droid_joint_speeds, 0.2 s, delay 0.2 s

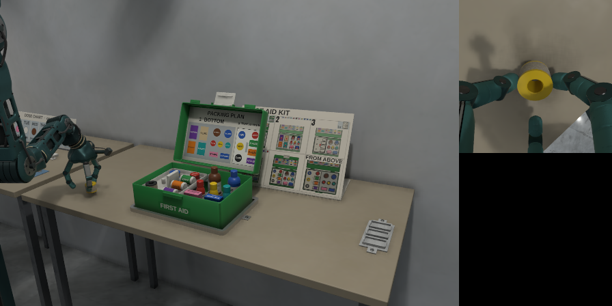R joints -88 0 106 -16 -69 -155, 123 358 842, 0 0 -100, -45 -89 0, 54, tips 0 -29 152, 24 14 154, -42 24 153. Torso joints 745. Base. Camera 680 -907 1391, -3 94 -33, 100 3 -3

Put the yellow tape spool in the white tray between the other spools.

[0.54, 0.19, 0.24, -0.10, -0.47, 0.05, 0.74, 0.000, 0.000, 0.000, 0.000, 0.000, 0.000, 0.000, 0.000, 0.000, 0.000, 0.000, 0.000, 0.00]
